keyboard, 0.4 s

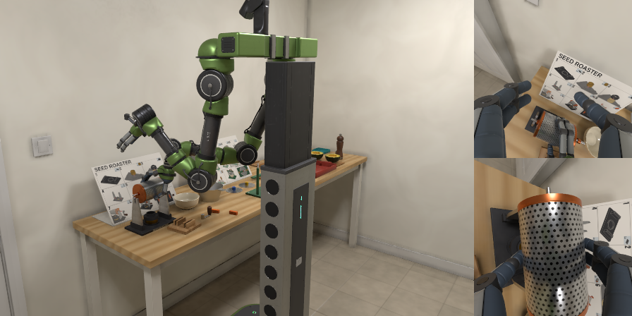R -405 579 1709, -68 71 15, -60 -67 44, 83, tips 0 -49 145, 12 51 147, -12 51 147. L -493 358 1677, -63 71 32, 32 -13 94, 66, tips 0 42 145, 12 -41 147, -12 -41 146. Base. Camera 1560, 0 24 97, 100 0 0

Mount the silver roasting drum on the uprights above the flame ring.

R> f29 w2 k1 e1 j1 x15 L> x1
